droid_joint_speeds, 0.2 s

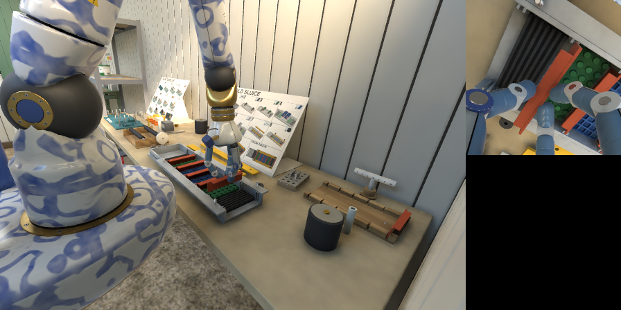R joints 31 21 41 136 -39 34 -49, 374 2 81, 1 -12 -99, -1 99 -12, 14, tips 0 -17 147, 11 9 145, -11 9 145. Torso joints 579. Base. Camera 60 -398 348, 59 71 -38, 78 -63 4

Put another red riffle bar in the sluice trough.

[-0.06, 0.06, -0.06, -0.01, -0.08, -0.03, 0.08, 1.00, 0.000, 0.000, 0.000, 0.000, 0.000, 0.000, 0.000, 0.000, 0.000, 0.000, 0.000, 0.000, 0.00]
